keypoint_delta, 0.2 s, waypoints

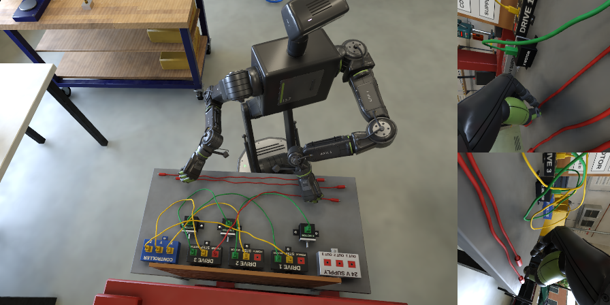R -282 1094 476, -77 64 6, -7 1 -100, 11, tips 15 28 124, 15 65 126, 6 43 74, -10 40 66, -22 39 59. L 273 1118 367, 55 84 -3, 6 0 100, 0, tips 15 -39 125, 17 -53 126, 6 -45 63, -10 -43 56, -22 -42 51. Base. Camera 1137, -7 88 47, 100 8 0

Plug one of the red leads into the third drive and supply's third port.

R500500500t500500500i500500500m500501500r500500500l500500500 L500500500t501487495i502513495m500500503r500500501l500500500 B500500500
